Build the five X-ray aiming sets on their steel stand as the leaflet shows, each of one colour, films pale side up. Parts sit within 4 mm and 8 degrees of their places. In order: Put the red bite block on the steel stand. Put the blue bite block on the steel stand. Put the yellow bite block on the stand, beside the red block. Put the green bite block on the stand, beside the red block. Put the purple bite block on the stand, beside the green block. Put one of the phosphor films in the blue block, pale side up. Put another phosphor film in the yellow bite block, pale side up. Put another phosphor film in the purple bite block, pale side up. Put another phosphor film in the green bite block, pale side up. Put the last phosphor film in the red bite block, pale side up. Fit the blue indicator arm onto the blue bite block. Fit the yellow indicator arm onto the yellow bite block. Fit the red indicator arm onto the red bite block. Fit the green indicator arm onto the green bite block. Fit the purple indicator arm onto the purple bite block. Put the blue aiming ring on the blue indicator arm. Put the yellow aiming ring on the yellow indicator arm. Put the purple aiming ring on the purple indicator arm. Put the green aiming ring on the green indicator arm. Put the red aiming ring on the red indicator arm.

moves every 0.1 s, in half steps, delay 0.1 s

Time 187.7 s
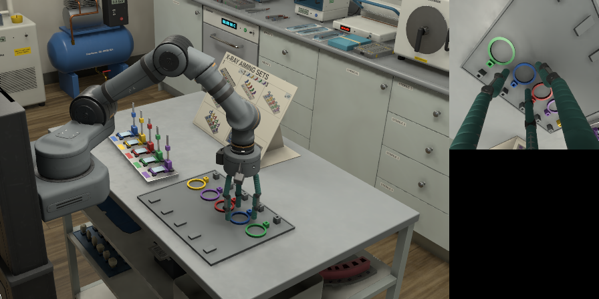C528 R515730593500600501419500441069e470618602

hold
hold
hold
R500502500500500500483
hold
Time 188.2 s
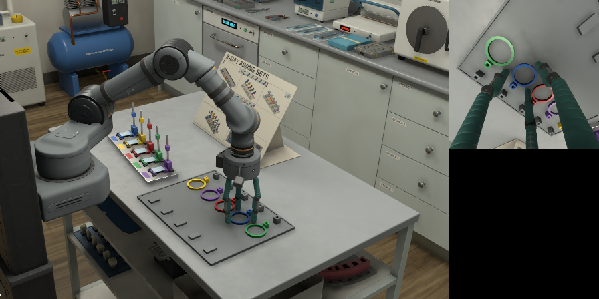C528 R515731593500600501419500441069e470621602

R500500500
hold
hold
hold
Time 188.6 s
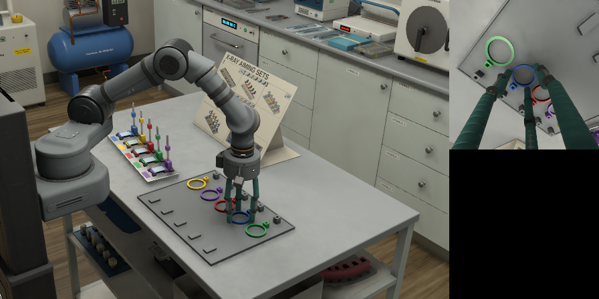C528 R515731593500600501419500441057e471621602

R500500500500500500492
hold
hold
hold
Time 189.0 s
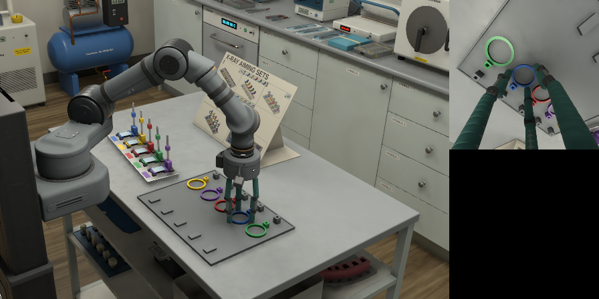C528 R515731593500600501419500441057e471621602

hold
hold
R498472502
R495440505
R481412523
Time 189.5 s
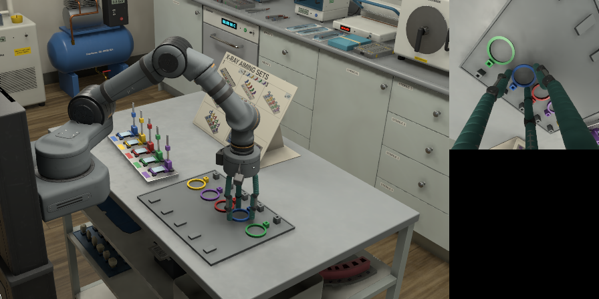C528 R515727593501600501419501441057e470619603

R463402545500502502500
R443412573
R428430593500502502500
R419446604500502502500
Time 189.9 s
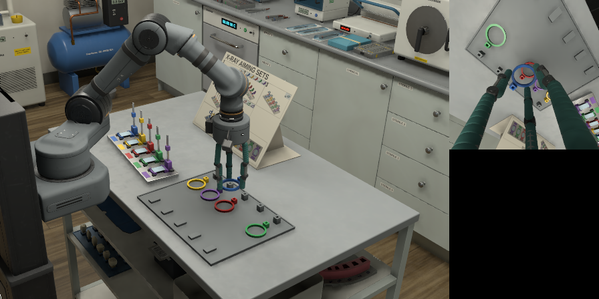C528 R506708605501600500418501442057e457607609

R416458605500502502500
R416468607502502502500
R416472609501504504500
R414476609e426488538
